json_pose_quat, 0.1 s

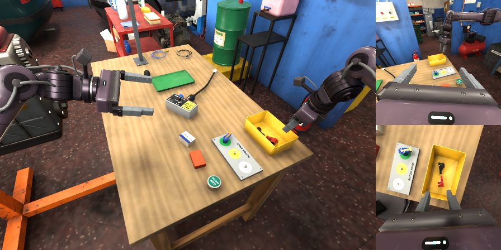R 667 -246 143, 20 23 -95, 83 -55 4, 41. L 517 205 318, 37 -89 -25, -93 -34 -16, 110. Camera 136 17 619, 69 14 -71, 20 -98 0
{"right": {"position": [0.667, -0.246, 0.143], "rotation": [0.055, -0.869, -0.469, -0.146], "gripper": 0.041}, "left": {"position": [0.517, 0.205, 0.318], "rotation": [0.297, 0.619, -0.492, 0.535], "gripper": 0.110}}

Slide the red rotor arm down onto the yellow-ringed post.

{"right": {"position": [0.683, -0.236, 0.120], "rotation": [0.036, -0.865, -0.488, -0.111]}, "left": {"position": [0.517, 0.206, 0.318]}}
